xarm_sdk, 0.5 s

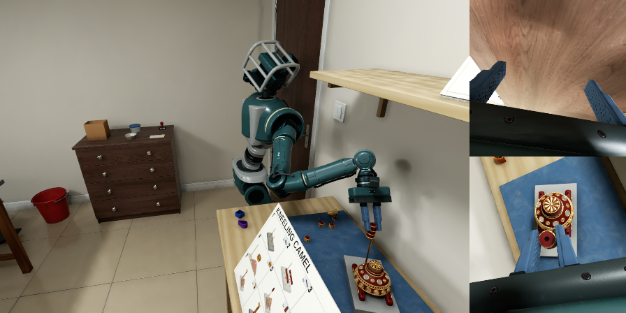R 136 -741 201, -12 -56 -82, -98 22 -1, 21. L 214 455 408, 82 16 -55, 17 -98 -3, 110. Base. Camera -394 -1270 733, 17 89 -41, 98 -20 -3
right.set_servo_cartesian([136.1, -740.8, 200.8, -179.0, -34.7, -103.3])
right.set_gripper_position(165)
left.set_servo_cartesian([213.6, 455.4, 408.1, -177.4, -56.6, 7.7])
left.set_gripper_position(850)
base.move(0.0, 0.0, 0.0)

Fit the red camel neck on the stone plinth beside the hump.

right.set_servo_cartesian([139.5, -744.3, 193.9, -179.0, -34.7, -103.2])
right.set_gripper_position(2)
left.set_servo_cartesian([213.6, 455.4, 408.0, -177.4, -56.6, 7.7])
base.move(-0.1, 0.0, 0.0)
